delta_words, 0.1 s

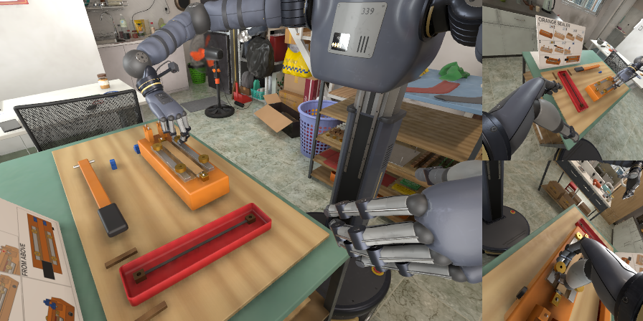R -194 344 671, 0 100 1, 77 1 -64, 19, tips 14 30 124, 24 64 125, 6 63 125, -10 40 62, -21 39 56. L 147 186 214, -19 57 80, 92 -18 34, 96, tips 15 12 123, 21 -106 124, 4 -106 125, -13 -107 122, -28 -104 102. Base. Camera 441, -2 54 84, 100 3 0

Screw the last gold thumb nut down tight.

R right 0 cw 25 close 15t503512497i499492498m500496499r500500497l501501499 L right 0 B500500500
